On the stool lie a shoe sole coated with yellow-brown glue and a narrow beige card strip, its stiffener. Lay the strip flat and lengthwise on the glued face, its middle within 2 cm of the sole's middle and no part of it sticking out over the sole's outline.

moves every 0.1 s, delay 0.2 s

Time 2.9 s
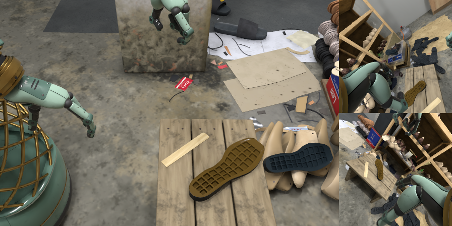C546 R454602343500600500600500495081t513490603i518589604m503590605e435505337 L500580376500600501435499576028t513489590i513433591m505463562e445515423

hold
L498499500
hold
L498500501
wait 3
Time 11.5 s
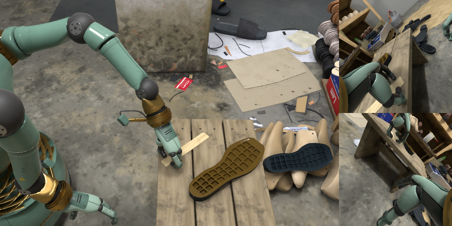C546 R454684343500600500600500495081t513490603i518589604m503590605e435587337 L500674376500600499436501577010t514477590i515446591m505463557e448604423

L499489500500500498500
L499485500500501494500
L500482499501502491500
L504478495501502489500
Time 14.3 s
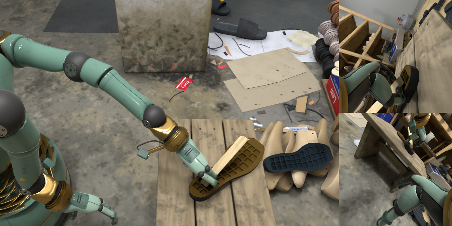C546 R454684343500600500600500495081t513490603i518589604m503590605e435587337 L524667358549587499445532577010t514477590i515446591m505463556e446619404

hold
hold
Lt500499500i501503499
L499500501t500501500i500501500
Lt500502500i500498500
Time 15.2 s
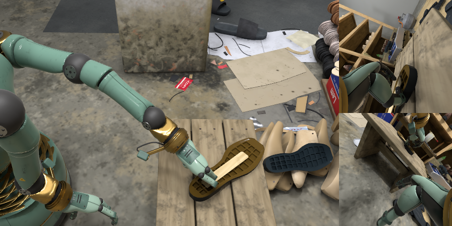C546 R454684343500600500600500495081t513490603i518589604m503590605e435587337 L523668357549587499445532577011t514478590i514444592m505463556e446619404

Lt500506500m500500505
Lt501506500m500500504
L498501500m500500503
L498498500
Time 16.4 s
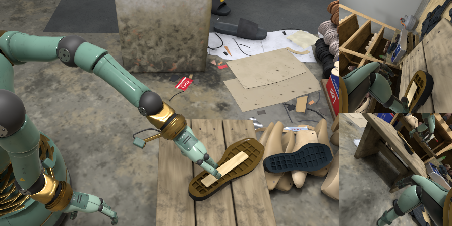C546 R454684343500600500600500495081t513490603i518589604m503590605e435587337 L521655359549587499444532577041t513498597i512425598m505463562e445606406

L481480509
L485485507
L489490505
L493494503
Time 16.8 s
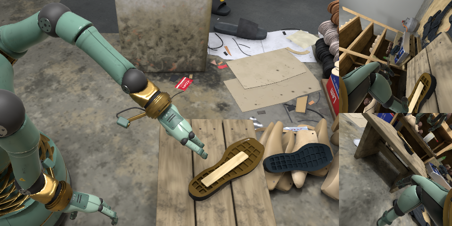C546 R454684343500600500600500495081t513490603i518589604m503590605e435587337 L513643363549587499445532577040t513497597i512425598m505463562e438589409

hold
L499499501
hold
hold
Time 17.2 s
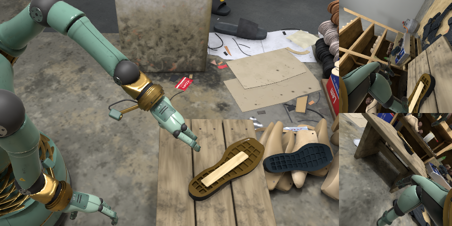C546 R454684343500600500600500495081t513490603i518589604m503590605e435587337 L510640364549587499444532577040t513497597i512425598m505463562e435585411

hold
hold
L500500500
hold
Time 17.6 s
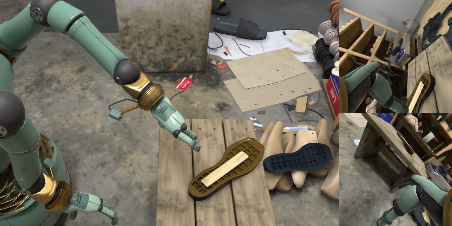C546 R454684343500600500600500495081t513490603i518589604m503590605e435587337 L510640365549587499444532577040t513497597i512425598m505463562e435585411

hold
hold
hold
hold
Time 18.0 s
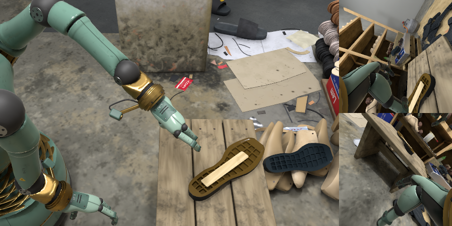C546 R454684343500600500600500495081t513490603i518589604m503590605e435587337 L510640364549587499444532577040t513497597i512425598m505463562e436586411

done
